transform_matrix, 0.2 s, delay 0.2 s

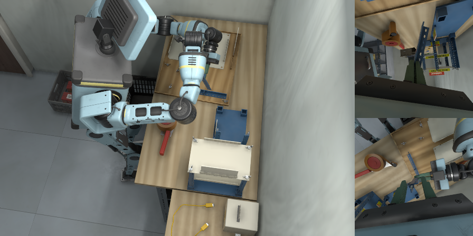R 428 8 328, 4 15 -99, 47 87 15, 38. L 478 11 199, -32 -81 -49, 81 -50 30, 3. Base. Camera 298 -1035 1778, 2 46 -89, 100 -8 -2
right matrix: -0.882 0.470 0.036 0.428 0.469 0.870 0.152 0.008 0.040 0.151 -0.988 0.328; gripper: 0.038
left matrix: 0.489 0.814 -0.315 0.478 0.304 -0.497 -0.813 0.011 -0.818 0.302 -0.490 0.199; gripper: 0.003
base: 0.000 0.000 0.000

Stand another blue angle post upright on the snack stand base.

right matrix: -0.881 0.472 0.036 0.435 0.471 0.868 0.155 0.007 0.042 0.154 -0.987 0.307
left matrix: 0.488 0.814 -0.316 0.478 0.303 -0.497 -0.813 0.011 -0.819 0.301 -0.489 0.199; gripper: 0.000
